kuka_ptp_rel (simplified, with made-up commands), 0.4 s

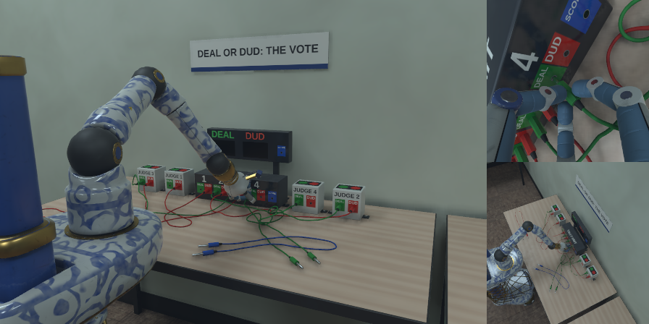R joints -19 60 -32 102 -26 -31 -132, 703 -61 46, 75 -6 -66, -66 5 -75, 12, tips 0 -10 141, 15 5 144, -15 5 144. Torso joints 506. Base. Camera -575 -671 489, 88 43 -21, 44 -90 -2

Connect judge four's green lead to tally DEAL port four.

PTP_REL {A1 -3.92, A2 9.17, A3 -3.25, A4 7.01, A5 18.51, A6 -25.79, A7 -8.59}
GRIP(13.0)
SET_thumb({thumb_x 0.0, thumb_y -5.3, thumb_z 2.7})
SET_index({index_x 0.5, index_y 1.7, index_z 1.7})
SET_middle({middle_x -0.6, middle_y 1.9, middle_z 1.5})
